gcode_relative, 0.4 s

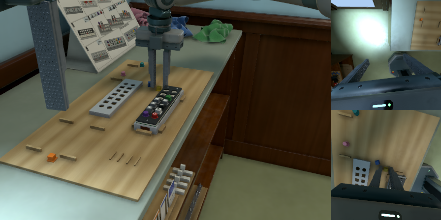R 547 -399 30, 0 0 -100, -100 8 0, 27. L 540 260 283, 0 0 -100, 0 -100 0, 128. Base. Camera 358 489 459, 16 -85 -50, -98 -19 1

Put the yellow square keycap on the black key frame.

T1 G91 G1 X-0.1 Y0.4 Z-1.8 A0.0 B0.0 C0.0 S12.2
